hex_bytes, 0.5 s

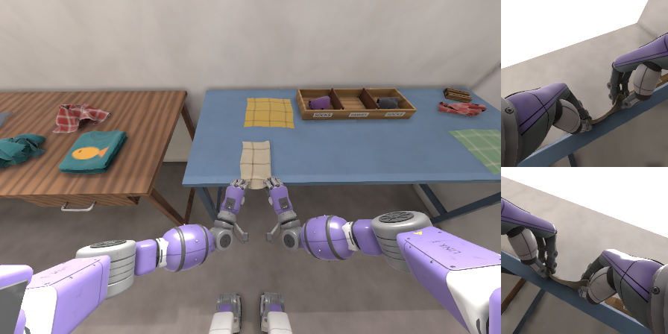R 66 590 339, -31 48 82, -8 -87 48, 0, tips 17 43 122, 21 57 125, 4 56 123, -13 54 122. L -20 589 338, 31 48 82, -8 87 -48, 0, tips 15 -38 126, 21 -52 126, 5 -50 126, -13 -48 122. Base. Head 0 54. Camera 600, 0 81 59, 100 0 0

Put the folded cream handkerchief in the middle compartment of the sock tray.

7FEB3A6F19F081C899FFF8008008008008008008008008008008008007F74CF6FB631813771FFF8008008008008008007FB80C7FB800800800800800800800800
